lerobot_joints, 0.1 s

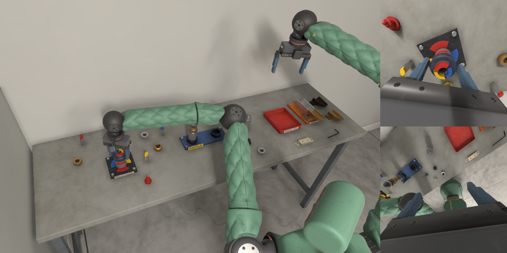R joints 154 9 -127 69 -26 100 -136, 696 31 457, 0 0 -100, 0 -100 0, 110. L joints 114 -3 87 103 67 89 67, 524 751 81, 0 0 -100, 22 97 0, 68. Torso joints 402. Base. Camera -327 515 1078, 72 -6 -69, -3 -100 7
{"right_j1.pos": 154.4, "right_j2.pos": 9.1, "right_j3.pos": -126.6, "right_j4.pos": 69.1, "right_j5.pos": -26.3, "right_j6.pos": 100.2, "right_j7.pos": -135.9, "right_grip.pos": 100, "left_j1.pos": 113.7, "left_j2.pos": -3.1, "left_j3.pos": 87.0, "left_j4.pos": 102.7, "left_j5.pos": 66.8, "left_j6.pos": 88.9, "left_j7.pos": 67.1, "left_grip.pos": 62, "t1.pos": 401.7, "forward.pos": 0.0, "left.pos": 0.0, "turn_left.pos": 0.0}

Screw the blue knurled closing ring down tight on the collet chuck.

{"right_j1.pos": 154.4, "right_j2.pos": 9.1, "right_j3.pos": -126.6, "right_j4.pos": 69.0, "right_j5.pos": -26.3, "right_j6.pos": 100.3, "right_j7.pos": -135.9, "right_grip.pos": 100, "left_j1.pos": 112.4, "left_j2.pos": -3.0, "left_j3.pos": 85.7, "left_j4.pos": 102.6, "left_j5.pos": 67.8, "left_j6.pos": 90.3, "left_j7.pos": 80.1, "left_grip.pos": 25, "t1.pos": 401.3, "forward.pos": 0.0, "left.pos": 0.0, "turn_left.pos": 0.0}
